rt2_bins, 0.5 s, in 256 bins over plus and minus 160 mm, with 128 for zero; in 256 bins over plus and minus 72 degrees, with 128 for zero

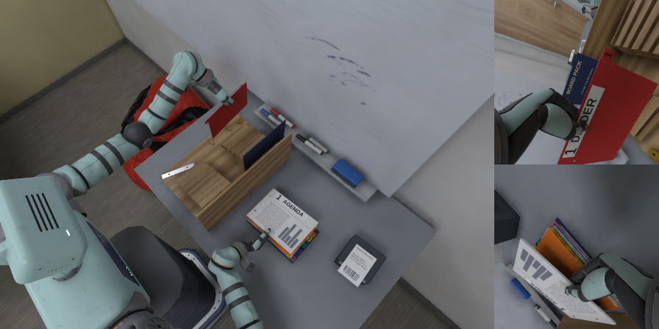R 481 -189 831, 100 2 9, 10 -8 -99, 0, tips 14 33 105, 18 43 106, 4 45 105. L 685 215 1014, 40 0 -92, 0 100 0, 0, tips 14 -33 104, 17 -42 104, 4 -42 104. Base. Camera 308 -381 1872, 26 37 -89, 73 -68 -8

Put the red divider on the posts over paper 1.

0 127 128 126 128 128 128 255 128 128 128 128 128 128 128 128 128 128 128 168 128 128 128 254 128 128 128 128 128 128 128 128 128 128 128 128
